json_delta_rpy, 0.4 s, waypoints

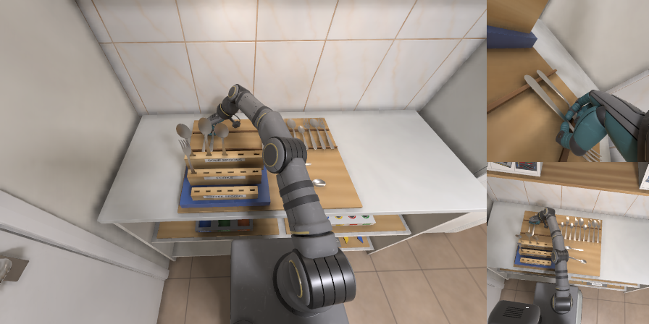R 594 265 16, 3 5 -100, 0 100 5, 0, tips 15 29 90, 16 47 91, 5 37 58. Base. Head -2 53. Camera 14 157 595, 60 -2 -80, -3 -100 0

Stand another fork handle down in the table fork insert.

{"arm": {"position": {"x": 0.1, "y": 0.3, "z": 10.1}, "thumb": {"thumb_x": 0.2, "thumb_y": 2.2, "thumb_z": -0.8}, "index": {"index_x": 0.5, "index_y": -2.8, "index_z": -1.1}, "middle": {"middle_x": 0.0, "middle_y": 0.0, "middle_z": -2.5}}, "base": {"forward": -0.1, "left": 0.0, "turn_left": 0.0}}
